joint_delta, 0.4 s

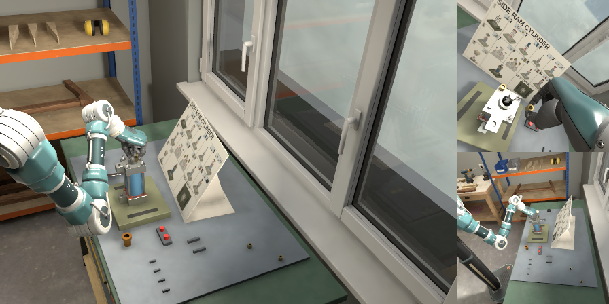R joints 20 10 -22 111 -17 -107 56, 526 -149 1036, 2 0 -100, 74 -68 1, 1, tips 16 36 124, 16 59 125, 7 45 63, -10 43 56, -22 42 50. Torso joints 873. Base. Camera -525 -883 1920, 77 30 -56, 40 -92 6

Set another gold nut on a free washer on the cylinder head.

R542411487433383414592499t501511496i502489497m500500500r500499501l500500500 B500500500
